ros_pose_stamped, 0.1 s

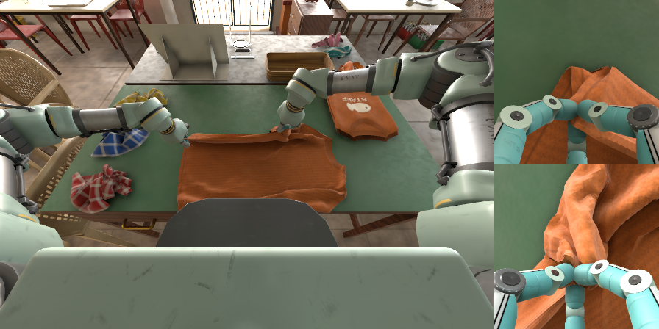R 582 -153 897, 31 0 -95, -91 -27 -30, 1, tips 0 -10 143, 6 2 142, -9 3 142. L 545 261 861, 41 0 -91, 83 -42 37, 1, tips 0 9 142, 7 -3 142, -7 -4 142. Base. Head 0 58. Camera 95 1 1389, 53 0 -85, 0 -100 0
right_pose: {position: {x: 0.5819, y: -0.1531, z: 0.8972}, orientation: {x: -0.787, y: 0.596, z: -0.127, w: 0.095}}
right_gripper: {position: 0.0013}
right_thumb: {thumb_x: 0.0000, thumb_y: -0.0102, thumb_z: 0.1430}
right_index: {index_x: 0.0065, index_y: 0.0017, index_z: 0.1416}
right_middle: {middle_x: -0.0085, middle_y: 0.0030, middle_z: 0.1421}
left_pose: {position: {x: 0.5453, y: 0.2610, z: 0.8609}, orientation: {x: 0.824, y: 0.526, z: 0.177, w: 0.113}}
left_gripper: {position: 0.0008}
left_thumb: {thumb_x: 0.0000, thumb_y: 0.0093, thumb_z: 0.1424}
left_index: {index_x: 0.0071, index_y: -0.0032, index_z: 0.1422}
left_middle: {middle_x: -0.0071, middle_y: -0.0038, middle_z: 0.1423}
base: {forward: 0.0000, left: 0.0000, turn_left: 0.000}
head: {pan: -0.001, tilt: 1.012}

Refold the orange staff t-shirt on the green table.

right_pose: {position: {x: 0.5587, y: -0.1535, z: 0.8722}, orientation: {x: -0.766, y: 0.615, z: -0.145, w: 0.120}}
right_gripper: {position: 0.0224}
right_thumb: {thumb_x: 0.0000, thumb_y: 0.0117, thumb_z: 0.1280}
right_index: {index_x: -0.0201, index_y: -0.0116, index_z: 0.1186}
right_middle: {middle_x: 0.0198, middle_y: -0.0117, middle_z: 0.1181}
left_pose: {position: {x: 0.5333, y: 0.2615, z: 0.8494}, orientation: {x: 0.825, y: 0.525, z: 0.176, w: 0.113}}
left_gripper: {position: 0.0233}
left_thumb: {thumb_x: 0.0000, thumb_y: -0.0115, thumb_z: 0.1282}
left_index: {index_x: -0.0209, index_y: 0.0117, index_z: 0.1180}
left_middle: {middle_x: 0.0209, middle_y: 0.0120, middle_z: 0.1180}
head: {pan: -0.003, tilt: 1.010}
